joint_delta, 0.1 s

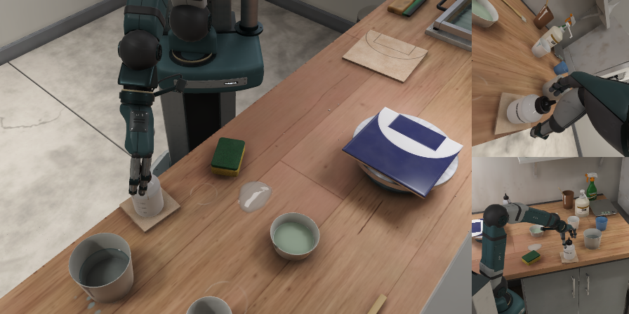R joints 12 6 119 14 -19, 560 -102 125, 5 -21 -98, 100 6 4, 85, tips 15 -3 124, 21 97 125, 4 97 125. Torso joints 531. Camera 1136 52 798, -67 5 -74, 6 100 0

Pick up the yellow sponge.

R500502501497500501t500499500i500501500m500499500 T525
